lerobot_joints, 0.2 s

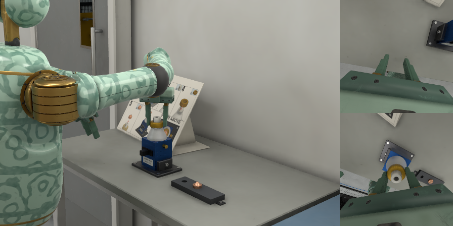R joints 98 -3 -88 52 -127 112 158, 562 22 168, 0 0 -100, 65 -76 0, 46. L joints 91 58 -98 133 85 -94 108, 427 222 104, 37 0 -93, 1 -100 0, 40. Torso joints 336. Base. Camera -433 -1250 626, 62 75 -25, 77 -63 1
{"right_j1.pos": 97.5, "right_j2.pos": -2.8, "right_j3.pos": -88.5, "right_j4.pos": 52.3, "right_j5.pos": -127.0, "right_j6.pos": 112.0, "right_j7.pos": 158.3, "right_grip.pos": 42, "left_j1.pos": 90.7, "left_j2.pos": 57.8, "left_j3.pos": -98.0, "left_j4.pos": 132.7, "left_j5.pos": 85.1, "left_j6.pos": -93.5, "left_j7.pos": 107.8, "left_grip.pos": 37, "t1.pos": 336.1, "forward.pos": 0.0, "left.pos": 0.0, "turn_left.pos": 0.0}

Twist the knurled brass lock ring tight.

{"right_j1.pos": 97.3, "right_j2.pos": -2.6, "right_j3.pos": -88.1, "right_j4.pos": 53.0, "right_j5.pos": -127.6, "right_j6.pos": 111.8, "right_j7.pos": 161.3, "right_grip.pos": 56, "left_j1.pos": 90.7, "left_j2.pos": 57.8, "left_j3.pos": -98.0, "left_j4.pos": 132.7, "left_j5.pos": 85.1, "left_j6.pos": -93.5, "left_j7.pos": 107.8, "left_grip.pos": 37, "t1.pos": 336.1, "forward.pos": 0.1, "left.pos": 0.0, "turn_left.pos": 0.0}
